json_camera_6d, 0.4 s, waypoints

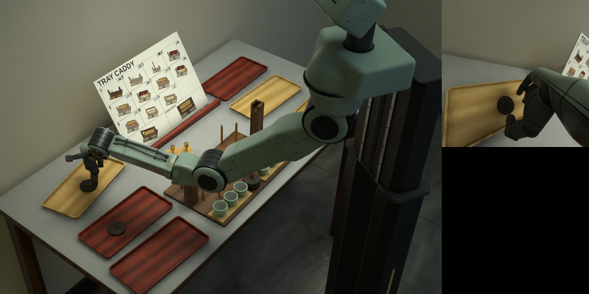R -425 93 2127, -11 79 61, -31 -61 73, 36, tips 20 18 136, 21 94 137, 8 53 89, -13 48 80. Base. Camera 1524, 0 -76 -65
{"arm": {"position": [-0.425, 0.093, 2.127], "rotation": [-0.944, 0.113, -0.309, -0.312, -0.608, 0.730], "gripper": 0.036, "thumb": [0.020, 0.018, 0.136], "index": [0.021, 0.094, 0.137], "middle": [0.008, 0.053, 0.089], "ring": [-0.013, 0.048, 0.080]}, "base": [0.000, 0.000, 0.000]}

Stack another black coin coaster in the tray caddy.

{"arm": {"position": [-0.438, 0.095, 2.148], "rotation": [-0.953, 0.087, -0.289, -0.279, -0.623, 0.731], "gripper": 0.036, "thumb": [0.020, 0.019, 0.136], "index": [0.020, 0.093, 0.137], "middle": [0.008, 0.052, 0.089], "ring": [-0.013, 0.048, 0.079]}, "base": [0.000, 0.000, 0.000]}
